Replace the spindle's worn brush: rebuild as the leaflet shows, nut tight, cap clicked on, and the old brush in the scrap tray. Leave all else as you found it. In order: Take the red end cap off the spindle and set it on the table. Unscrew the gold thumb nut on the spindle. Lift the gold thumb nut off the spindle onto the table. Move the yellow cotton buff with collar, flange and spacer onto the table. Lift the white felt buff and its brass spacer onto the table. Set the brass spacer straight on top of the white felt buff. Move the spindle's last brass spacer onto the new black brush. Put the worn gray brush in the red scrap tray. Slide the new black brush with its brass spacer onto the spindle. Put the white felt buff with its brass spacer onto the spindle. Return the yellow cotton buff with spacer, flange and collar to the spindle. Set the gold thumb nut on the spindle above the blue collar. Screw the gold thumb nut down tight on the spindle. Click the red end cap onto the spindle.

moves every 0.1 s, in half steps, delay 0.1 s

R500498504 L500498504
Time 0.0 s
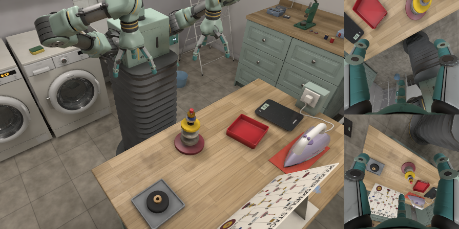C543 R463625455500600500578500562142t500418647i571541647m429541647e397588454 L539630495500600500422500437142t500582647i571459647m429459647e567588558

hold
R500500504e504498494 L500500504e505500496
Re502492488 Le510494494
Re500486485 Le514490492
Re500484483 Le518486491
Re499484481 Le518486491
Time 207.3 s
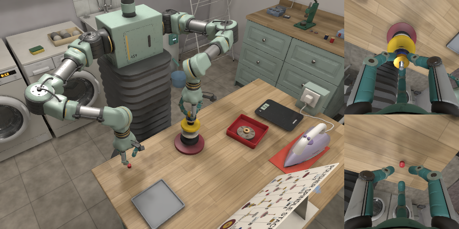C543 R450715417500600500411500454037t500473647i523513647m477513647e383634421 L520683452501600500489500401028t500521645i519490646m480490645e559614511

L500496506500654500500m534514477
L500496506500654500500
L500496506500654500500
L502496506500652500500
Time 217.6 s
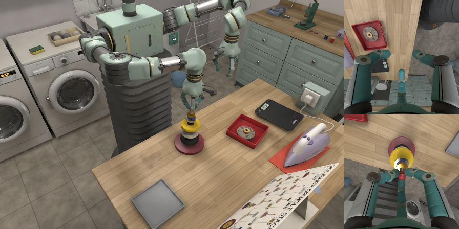C543 R521674452500600500411500454013t500487646i513507646m487507646e453613431 L563659504499600500405499532056t500535647i531482646m469482647e580596572

hold
hold
hold
R496500500t500507496i490495495m511495494
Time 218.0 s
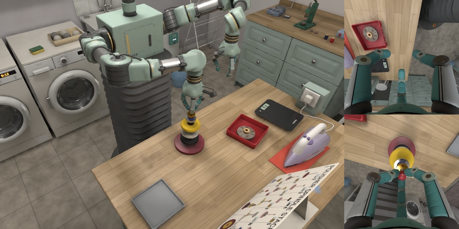C543 R521676452500600500411500454013t500487646i513507646m487507646e453613431 L563659504499600500405499532056t500535647i531482646m469482647e580596572

R496502500t500516491i479489487m521489486
R496504500t500525484i469483476m531483475
R496504501t500525484i468482474m531483474
R496508500
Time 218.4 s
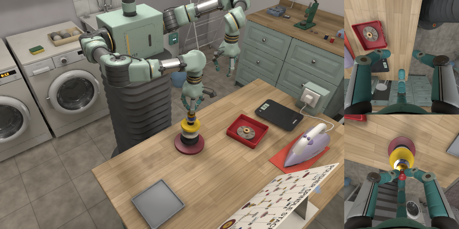C543 R521676452500600500411500454010t500488645i513507645m489506644e453614431 L563659504499600500405499532056t500535647i531482646m469482647e580596572

R496514500m530484475
R496518500
R496516500
R496516500
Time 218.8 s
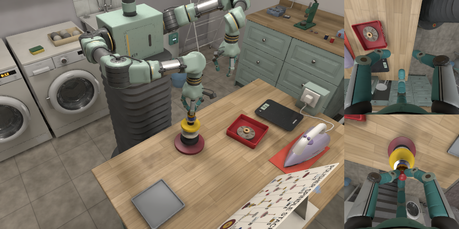C543 R521678452500600500411500454010t500489644i513507645m489506644e453615431 L563659504499600500405499532056t500535647i531482646m469482647e580596572

hold
Rt500523485m530486476
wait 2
R495508498
R495502498
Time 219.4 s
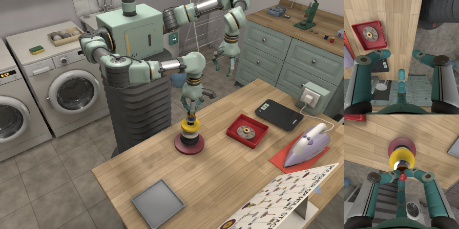C543 R521678452500600500411500454010t500489644i513507645m489506644e453615431 L563659504499600500405499532056t500535647i531482646m469482647e580596572

R495496498
R496492500
R496492500
hold
hold
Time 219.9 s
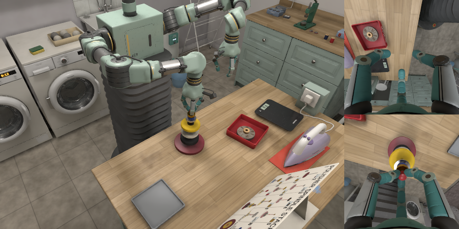C543 R521678452500600500411500454010t500489644i513507645m489506644e453614431 L563659504499600500405499532056t500535647i531482646m469482647e580596572

R496492500t500512493i482489489m517493490
Rt500501500i499500500m501500500
Rt500499500i501501500m499501500
R496494500t500498500i502501500m499501500
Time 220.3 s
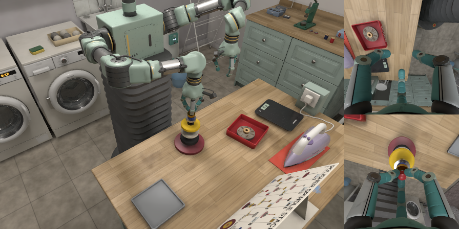C543 R521677452500600500411500454014t500486646i514508646m487507646e453614431 L563659504499600500405499532056t500535647i531482646m469482647e580596572

Rt500497499i503502499m498501499
Rt500492500i507504500m494504500
Rt500480500i514508500m483510500
Rt500475501i520512501m478513501
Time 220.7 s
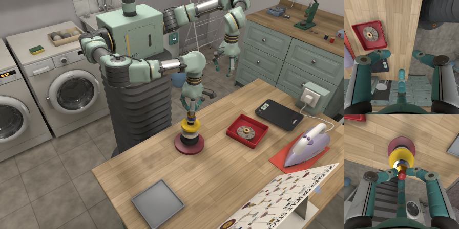C543 R521677452500600500411500454031t500476645i521512646m480511645e453614431 L563659504499600500405499532056t500535647i531482646m469482647e580596572

Rt500473501i524514501m476515501
Rt500481501m483510501
Ri511506500m490506500
hold
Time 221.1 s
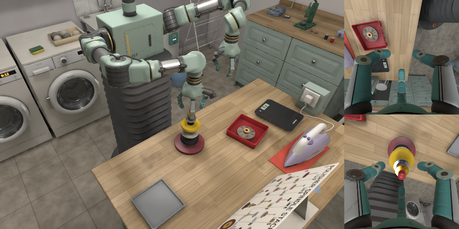C543 R521677452500600500411500454085t500449647i543525647m457525647e453614431 L563659504499600500405499532056t500535647i531482646m469482647e580596572

Rm498501500
hold
R496488501
R496470500
R483448496
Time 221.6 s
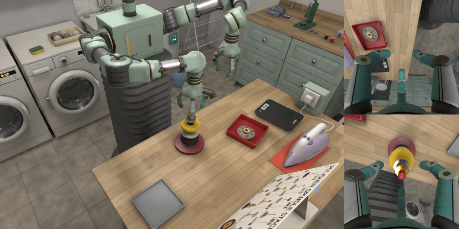C543 R521676452500600500411500454088t500448647i545526647m455526647e453613431 L563659504499600500405499532056t500535647i531482646m469482647e580596572

R461428490
R431426482e440462479
R405434477
R388450471
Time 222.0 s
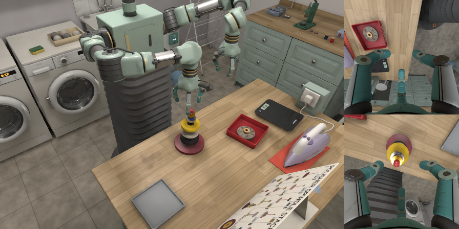C543 R512664450500600500411500454088t500448647i545526647m455526647e444606428 L563659504499600500405499532056t500535647i531482646m469482647e580596572

R380458468
R382460467
R385462470
R400466475
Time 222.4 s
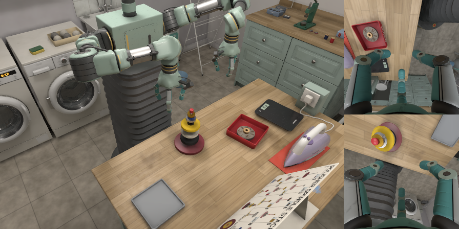C543 R492658444501600500411500454088t500448647i545526647m455526647e425602423 L563659503499600500405499532056t500535647i531482646m469482647e580596572

R419474480
R448482488
R472490494
hold
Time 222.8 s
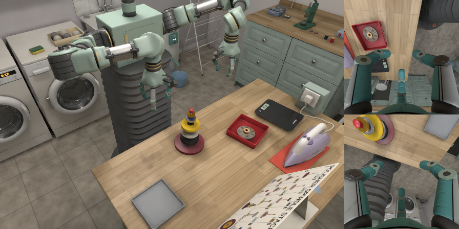C543 R482655441500600500411500454088t500448647i545526647m455526647e414601422 L563659504500600500405500532056t500535647i531482646m469482647e580597572

hold
hold
hold
hold
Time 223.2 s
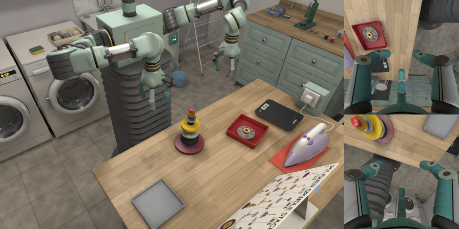C543 R482654441500600500411500454088t500448647i545526647m455526647e414601422 L563659503499600500405499532056t500535647i531482646m469482647e580597572

hold
hold
hold
hold
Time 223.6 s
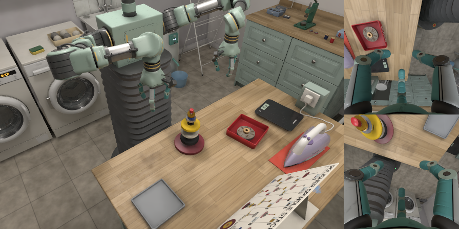C543 R481654441500600500411500454088t500448647i545526647m455526647e414601422 L563659504500600500405499532056t500535647i531482646m469482647e580596572

hold
hold
hold
hold
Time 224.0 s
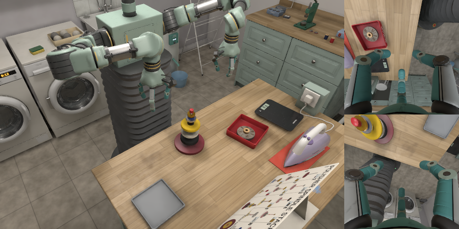C543 R481654441500600500411500454088t500448647i545526647m455526647e414601422 L563659503499600500405499532056t500535647i531482646m469482647e580596572

done
